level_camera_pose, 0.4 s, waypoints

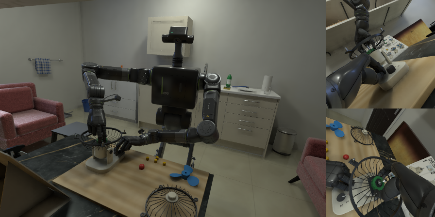R -261 366 712, 0 100 0, 37 0 -93, 41, tips 14 19 124, 24 75 125, 6 75 125, -10 41 57, -21 41 52. L -204 473 769, -60 67 -45, 53 75 40, 0, tips 16 -49 121, 25 -51 126, 6 -51 125, -10 -43 56, -22 -42 51. Base. Camera 1267, 2 28 96, 100 -6 0
R435591428500600500537500407041t500500500i500500500m500500500r500500500l500500500 L449618442440567455553575540000t500500500i500500500m500500500r500500500l500500500 B500500500

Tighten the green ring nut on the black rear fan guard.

R435591428501600500475500403027t502513498i499492499m500493498r500501499l500500499 L449618442441567455554574540000t501495498i497508497m500506497r500501500 B500499500
